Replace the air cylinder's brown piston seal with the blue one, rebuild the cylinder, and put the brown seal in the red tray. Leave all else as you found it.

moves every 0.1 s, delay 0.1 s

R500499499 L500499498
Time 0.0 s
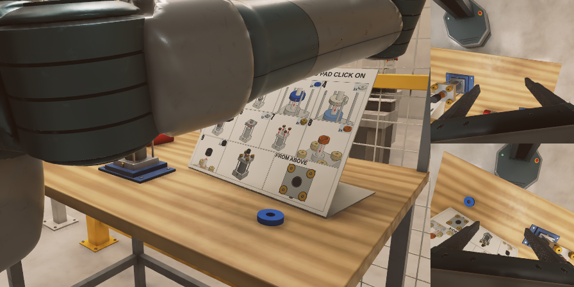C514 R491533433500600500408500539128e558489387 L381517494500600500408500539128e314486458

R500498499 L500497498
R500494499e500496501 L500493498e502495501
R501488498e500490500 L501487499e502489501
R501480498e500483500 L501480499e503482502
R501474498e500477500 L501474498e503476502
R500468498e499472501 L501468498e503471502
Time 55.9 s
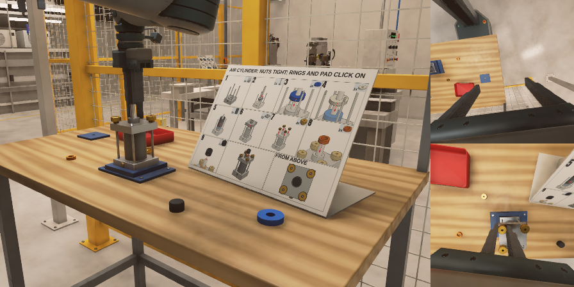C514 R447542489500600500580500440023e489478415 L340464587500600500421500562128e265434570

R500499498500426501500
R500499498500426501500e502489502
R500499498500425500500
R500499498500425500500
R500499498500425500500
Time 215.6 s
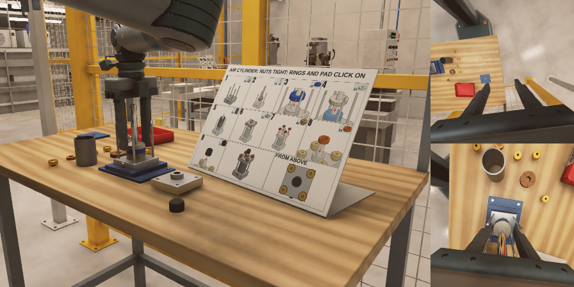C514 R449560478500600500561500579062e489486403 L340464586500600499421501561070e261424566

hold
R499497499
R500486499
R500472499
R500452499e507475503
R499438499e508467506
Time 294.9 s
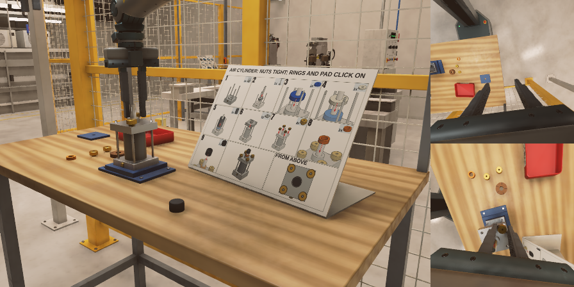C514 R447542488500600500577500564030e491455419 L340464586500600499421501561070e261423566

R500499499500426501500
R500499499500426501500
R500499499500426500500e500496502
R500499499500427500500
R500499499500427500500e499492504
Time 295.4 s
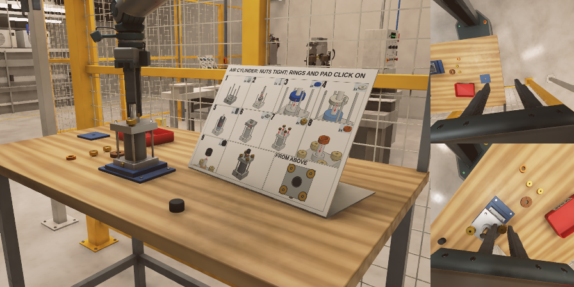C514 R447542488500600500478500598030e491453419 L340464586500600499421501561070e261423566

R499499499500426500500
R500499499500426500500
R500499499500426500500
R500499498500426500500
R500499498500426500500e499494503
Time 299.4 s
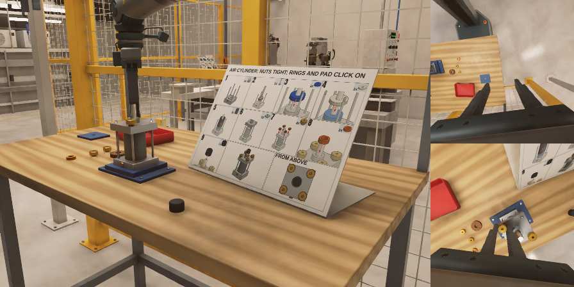C514 R447542489500600500502500400024e491461417 L340464586500600499421501561070e261423566

R500499498500554500500
hold
hold
hold
hold
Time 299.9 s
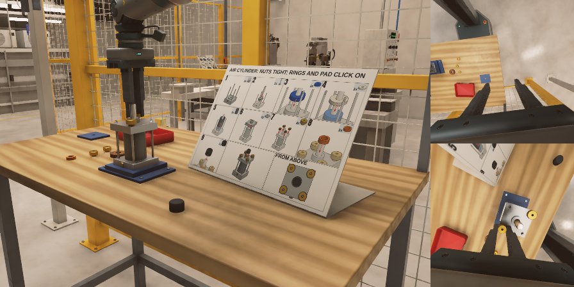C514 R447542489500600501449500414023e491462417 L340465586500600499421501561070e261423566

hold
R499499497499500500514
R499499497499500500508
R500499498
hold
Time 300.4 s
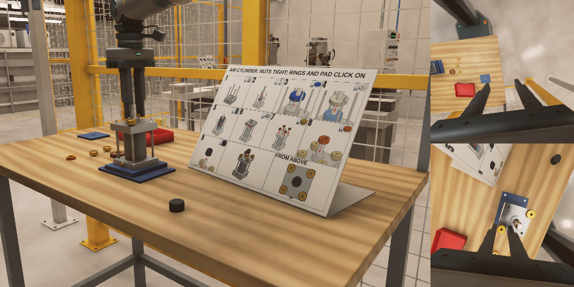C514 R447542488500600500448500414031e491462417 L340464586500600499421501561070e261423566

R500498500
R499489500500496500500
R497479501501490500505
R487474507501474500500e498485513
R476478514500457500500e494484528
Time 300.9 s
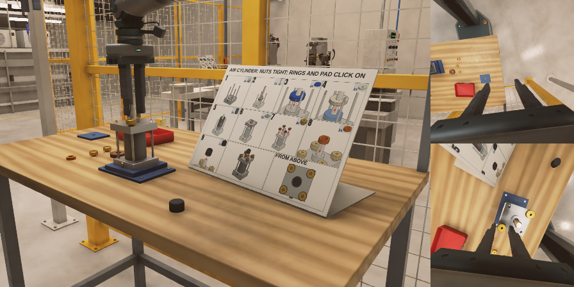C514 R446537489500600500456500410036e491460417 L340464586500600499421500561070e261423566

R466489521500444500500
R461501525500438500500
R460510526500437500500
R460518525500436500500
R462523523500436500500e481512544
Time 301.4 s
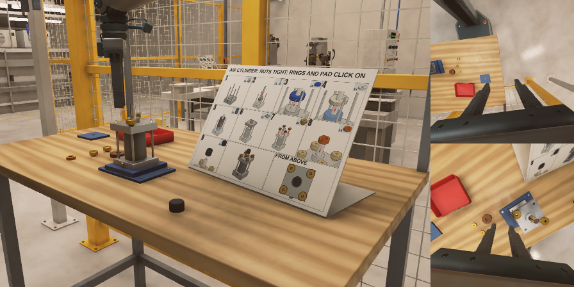C514 R432537498500600500534500406036e486459434 L340465586500600499421501561070e261423566

R464527522500436500500e481511541
R466530521500436501500
R468533520500436501500
R470536519501436501500
R472538517501436501500
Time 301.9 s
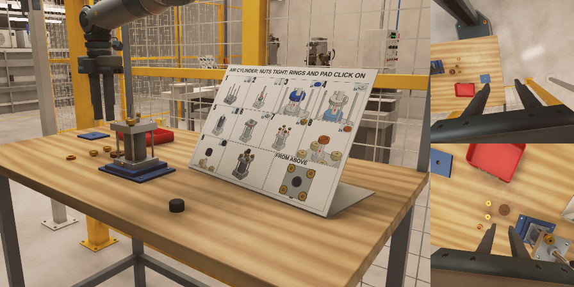C514 R419549507500600499593499464036e478464449 L340465586500600499421501561070e261423566

R474540515501436501500e478518529
R476540514501436500500e478516528
R480538512501436500500e480514524
R483533509501439500500e482513520
R490522506501455500500e488508513
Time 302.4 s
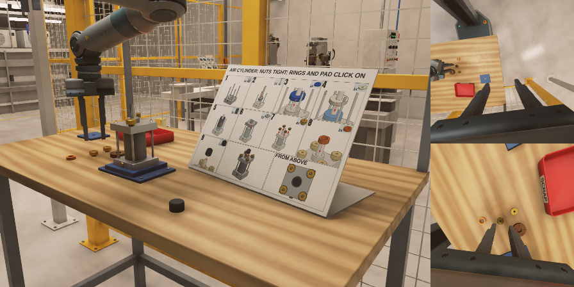C514 R409566513500600499584500554036e470470460 L340464586500600499421501561070e261423566

Re494502507
R498504500500489501500
hold
hold
hold
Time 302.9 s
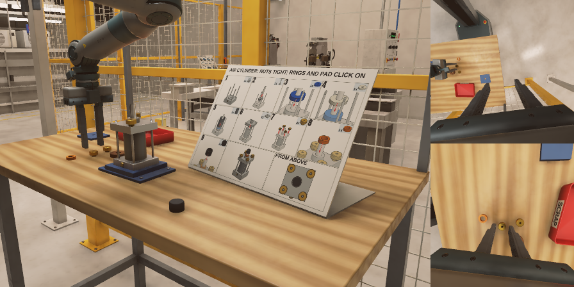C514 R408568514500600499575501566036e468471461 L340464586500600499421501561070e261423566

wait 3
R501499498
hold
hold
R500499498
hold
hold
R500507498
R500514498
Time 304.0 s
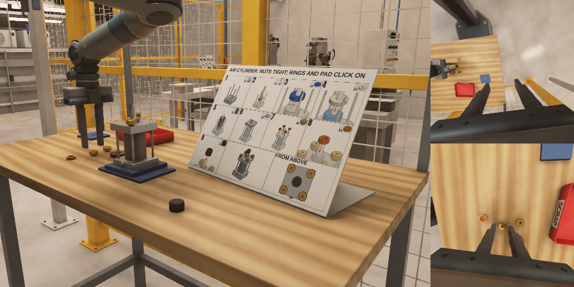C514 R408568514500600499575501566036e469471461 L340464586500600499421501561070e261423566

R500519498
R500517498
R500511498
hold
hold
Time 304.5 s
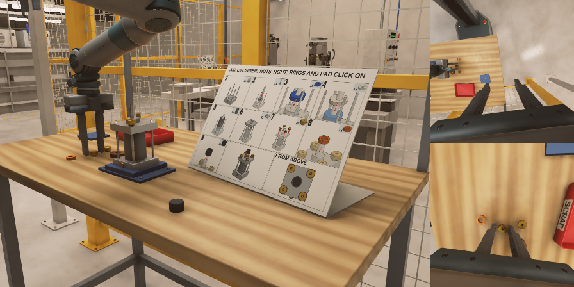C514 R408574513500600499575501566036e468475461 L340465586500600499421501561070e261423566

R500500499
R500500499501500500464
hold
hold
hold
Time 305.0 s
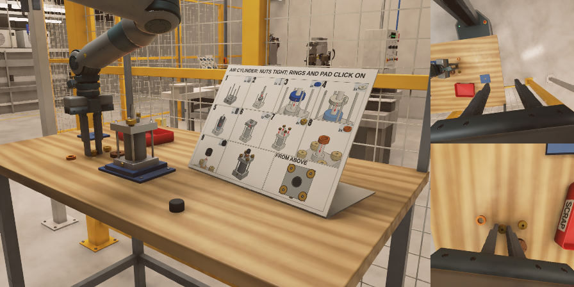C514 R408574513500600500575500566023e468475461 L340464586500600499421501561070e261423566

hold
hold
R501489498500489500500
R502478496500477500500
R506465492500461500500
R509459486500450500500
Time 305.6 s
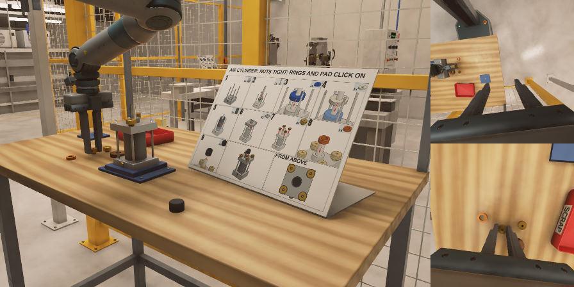C514 R409568512500600500556500583023e469471461 L340465586500600499421501561070e261423566

R514457481500442500500
R517458477499439500500e517459483
R519460474499438500500e517458480 Le502498500
R520462472499437500500
R522464470499437500500
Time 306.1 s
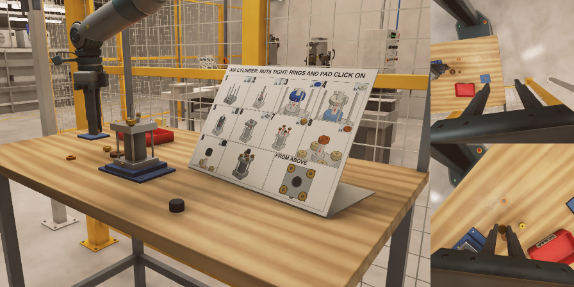C514 R415554505500600500485500599023e476455454 L340465586500600499421501561070e261423566

R522465469500437500500
R524468467499437500500e519469464
R525471466500437500500e518473461
R526474464499437500500e516474461
R527478463499437500500e516478458
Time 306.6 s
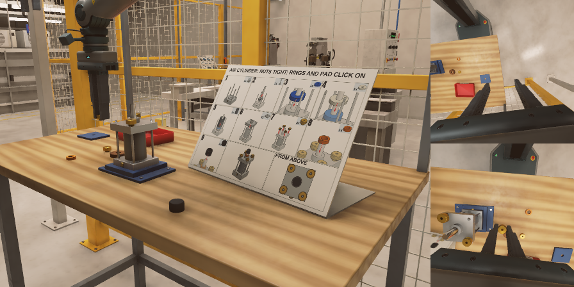C514 R425542493500600500416499554023e484443439 L340465586500600499421501561070e261423566

R528483462499437500500e516483455
R529490461500437500500e516489451
R527497463500437500500e513495456
R523502468500440500500e510499463
R515504478500456499500
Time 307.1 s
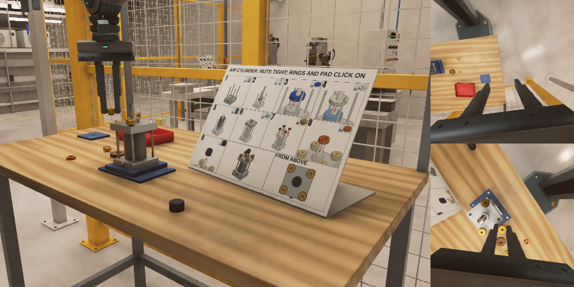C514 R435538479499600500404499474023e490439421 L340464586500600499421501561070e261423566

R508502488500474499500
hold
hold
hold
hold
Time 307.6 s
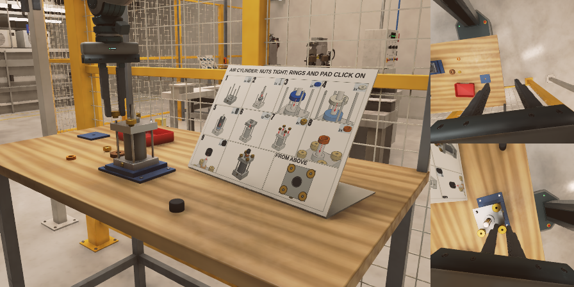C514 R437539476500600500412500452023e490439418 L340464586500600499421501561070e261423566

R500500499
R500502500
R500506501
R500509500
R500508499
R500505499
hold
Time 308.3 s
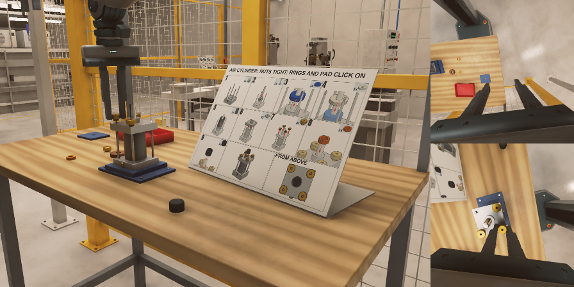C514 R437540476500600500412500453023e490440419 L340464586500600499421501561070e261423566

hold
hold
hold
R500501498500522500500
R500501498500544500500e500505501
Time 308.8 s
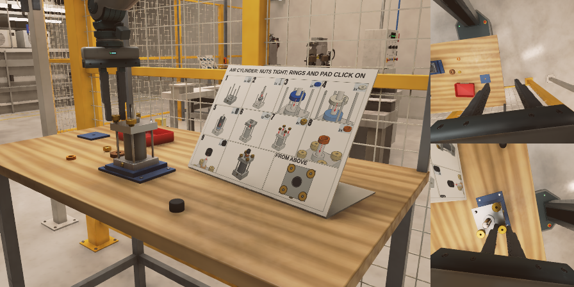C514 R437541477500600500410500455023e490441419 L340464586500600499421501561070e261423566

R500501498500563500500
R500501498500571500500
R500501498500574500500e501508499
R500501498500574500500
R500501498500575500500
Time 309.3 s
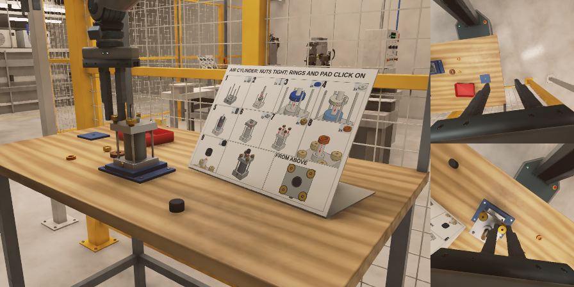C514 R437541477500600500409500542023e491443418 L340464586500600499421501561070e261423566

R500501498500575500500e501510498
R500501498500575500500
R500501498500575500500e501508498
R500501498500574500500
R500501498500574500500
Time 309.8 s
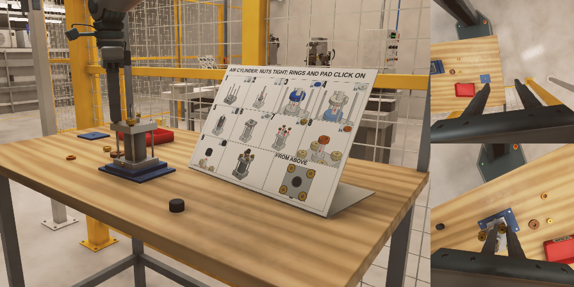C514 R437541477500600500486500599023e491446417 L340464586500600499421501561070e261423566

R500501498500574500500e501510498
R500501498500575500500
R500501499500575500500e500508500
R500501499500575500500
R500501499500575500500
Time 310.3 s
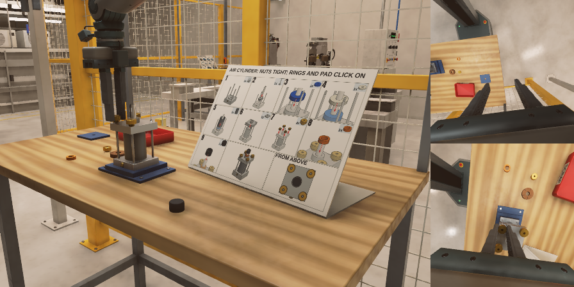C514 R437541476500600500575500566023e492450416 L340465586500600499421501561070e261423566

R500501499500575500500e501508498
R500501499500575500500
R500501499500575499500
R500501499500575499500e500508501
R500501499500575500500
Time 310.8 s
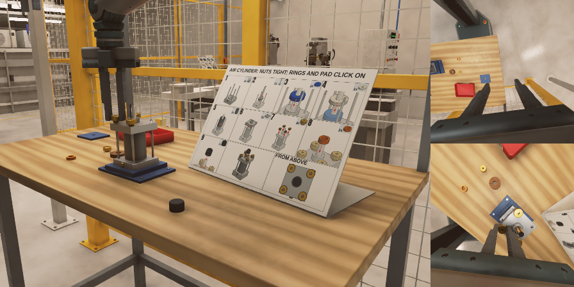C514 R437541476500600500596500473023e492453415 L340464586500600499421501561070e261423566

R500501499500575500500
R500501499500574500500e500509499
R500501499500574500500
R500501499500574500500
R500501499500575500500e500509499
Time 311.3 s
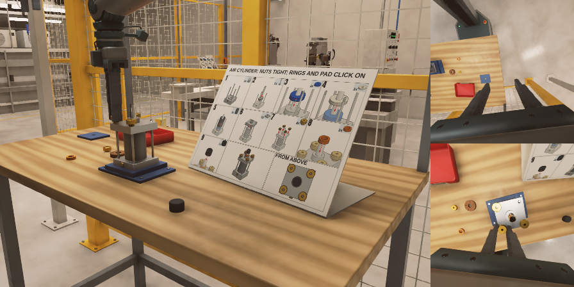C514 R437541477500600500530500405023e492456414 L340464586500600499421501561070e261423566

R501501498500568500514
R501501498500531500507
R500500498500487500500e500498501
R499499499500451500500
R499499499500434500500
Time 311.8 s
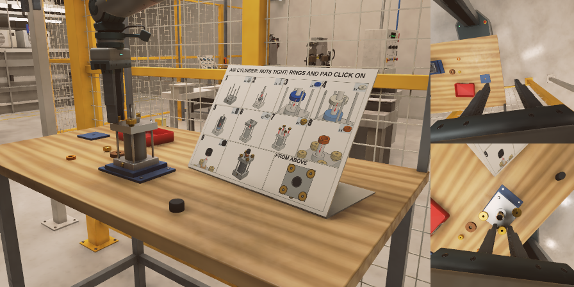C514 R437542476500600500509500400030e492457413 L340464586500600499421500561070e261423566

R499499499500428500500e499492505
R500499499500426500500
R500499499500426500500e500488504
R500499499500426500500
R500499499500426500500
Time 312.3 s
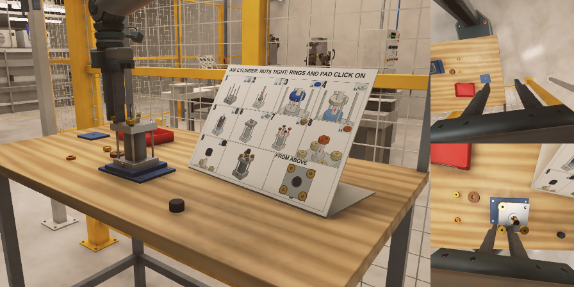C514 R437542476500600500583500444030e492454415 L340464586500600499421501561070e261423566

R500499499500425500500e499492504
R500499499500425500500
R500499500500425500500
R499499499500426501500e499492503
R499499499500426501500
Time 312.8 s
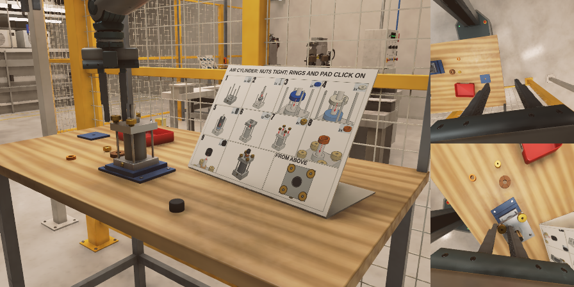C514 R437542477500600500592500539030e492451416 L340464586500600499421501561070e261423566

R500499499500426501500e499489503
R500499498500425500500
R500499499500425500500
R500499498500425500500e499493503
R499499499500426500500 Le503503502
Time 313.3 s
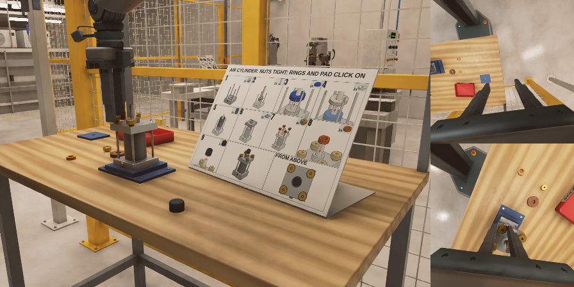C514 R437542476500600500516500599030e492448417 L340464586500600499421501561070e261423566

R500499499500426500500
R499499499500426500500e498492505
R500499499500426500500
R500499499500426500500
R500499498500425500500e497492505
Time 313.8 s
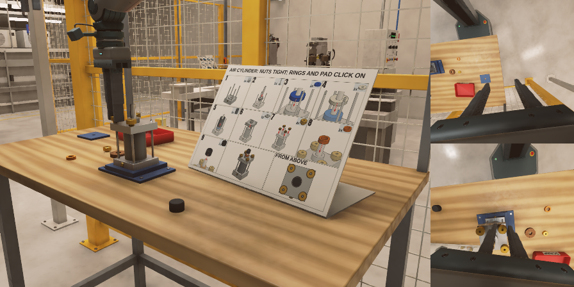C514 R437542476500600500426500567030e491445417 L340464586500600499421501561070e261423566

R500499499500425500500
R500499499500425500500
R499499499499426500500e498493506
R500499499500429500500
R500499499500448500500
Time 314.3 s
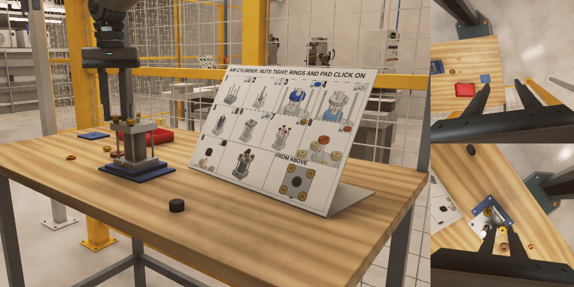C514 R437541477500600500403500474030e491442419 L340464586500600499421501561070e261424566

R500500498500469500500
hold
hold
hold
R500499499
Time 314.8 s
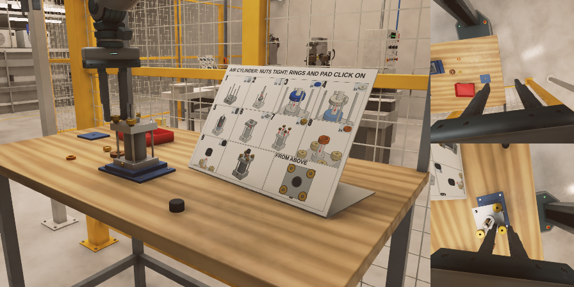C514 R437542476500600500414500449030e491441419 L340464586500600499421501561070e261424566

R500499499500504500470e500498501
R500499499500523500500e500499501
R500499499500544500500
R500499499500562500500
R500499499500570500500e501508498
R500499499500573499500
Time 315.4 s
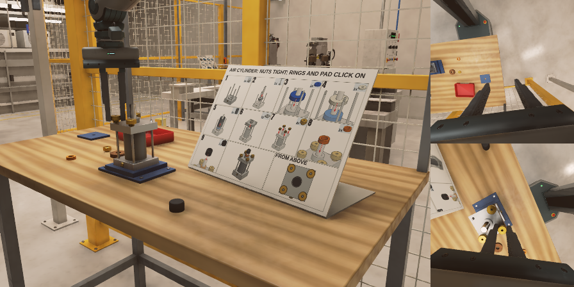C514 R437542476500600500400500492024e491442418 L340464586500600499421501561070e261423566

R500499499500574499500
R500499499500575499500e502507498
R501499499500575499500
R501499499500575499500e500506501
R501499499500574499500
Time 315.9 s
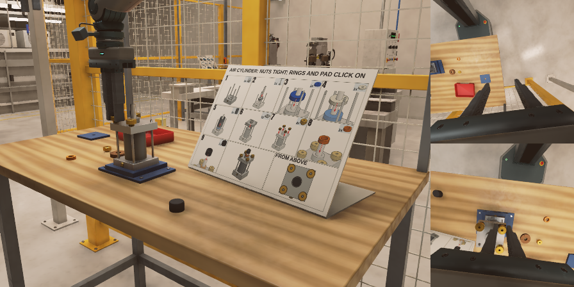C514 R437542476500600500439500579024e491446417 L340464586500600499421501561070e261423566

R501499499500574499500e500506501
R501499498500574500500
R501499498500575500500
R501499498500575500500e500506499
R501499499500575500500
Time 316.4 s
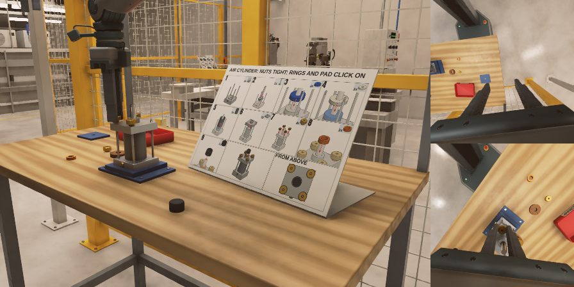C514 R437542477500600500533500594024e492449416 L340465586500600499421501561070e261424566

R501499498500574500500
R501499498500574500500
R501499498500575500500e500507499
R500499498500575500500
R500499498500575500500
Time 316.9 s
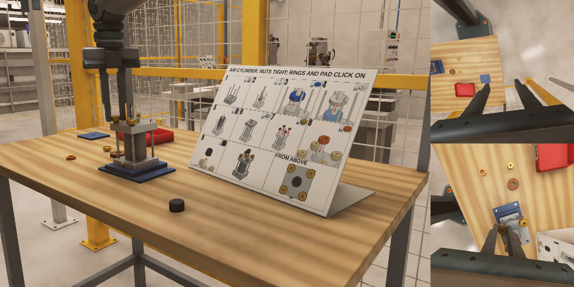C514 R437542477500600500597500523024e492451415 L340464586500600499421501561070e261424566

R500499498500574500500e500508500
R500499498500574500500
R500499498500574500500
R499499499500575500500e500508500
R499499499500575500500
